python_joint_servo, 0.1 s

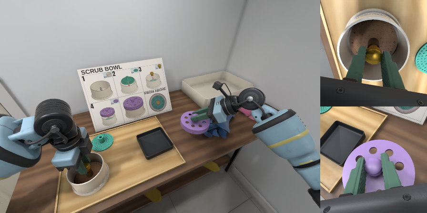R joints 74 35 -29 91 -100 73 -34, 624 -182 929, 36 70 -62, 89 -45 1, 24. L joints 89 44 -57 115 -105 108 156, 463 221 883, 1 0 -100, 100 6 1, 25. Torso joints 386. Base. Camera 207 -7 1303, 80 -6 -60, -7 -100 0
right.servo_j([1.292, 0.618, -0.503, 1.589, -1.745, 1.269, -0.594])
right.gripper.move(0.024)
left.servo_j([1.549, 0.775, -1.004, 2.002, -1.841, 1.881, 2.714])
left.gripper.move(0.025)
torso.move(0.386)
base.move(0.000, 0.000, 0.000)

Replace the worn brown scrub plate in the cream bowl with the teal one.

right.servo_j([1.295, 0.616, -0.504, 1.586, -1.745, 1.270, -0.594])
right.gripper.move(0.001)
left.servo_j([1.534, 0.770, -1.000, 1.992, -1.852, 1.881, 2.845])
left.gripper.move(0.000)
